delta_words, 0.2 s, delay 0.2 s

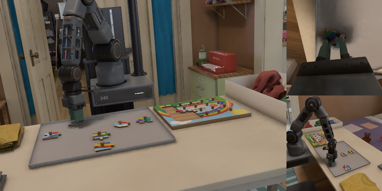R -316 388 1173, 0 100 0, 65 0 -76, 27. Base. Camera 424, -2 26 96, 100 9 0

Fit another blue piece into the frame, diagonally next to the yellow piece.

R down 12 away 1 tipaway 0 B500500500
